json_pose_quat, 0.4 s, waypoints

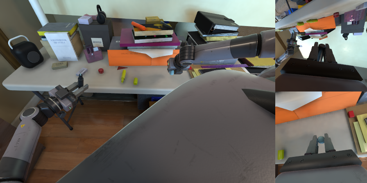R 390 -571 73, 45 -42 -79, -69 -73 0, 24. L 575 -141 103, 25 -97 -5, 90 21 38, 22. Camera 117 -54 489, 50 -46 -73, -68 -73 0
{"right": {"position": [0.390, -0.571, 0.073], "rotation": [0.119, 0.878, -0.350, 0.304], "gripper": 0.024}, "left": {"position": [0.575, -0.141, 0.103], "rotation": [0.617, 0.544, 0.476, -0.310], "gripper": 0.022}}

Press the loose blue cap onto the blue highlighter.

{"right": {"position": [0.410, -0.513, 0.140], "rotation": [0.088, 0.894, -0.280, 0.340], "gripper": 0.015}, "left": {"position": [0.576, -0.142, 0.104], "rotation": [0.617, 0.548, 0.475, -0.306], "gripper": 0.000}}
